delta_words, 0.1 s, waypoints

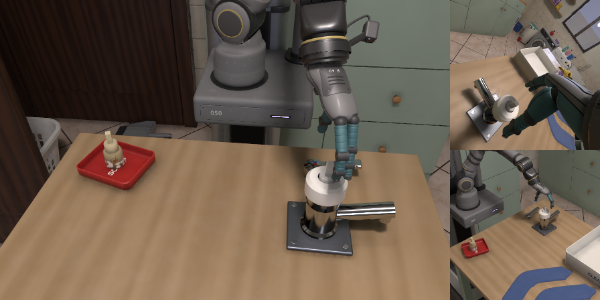R 139 353 430, -1 100 0, 9 0 -100, 81, tips 12 -11 103, 18 90 104, 3 89 105. Camera 516, -2 63 77, 100 3 0

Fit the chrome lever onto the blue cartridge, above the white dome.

R right 9 up 8 away 58 ccw 1t500500500i500499500m500500500
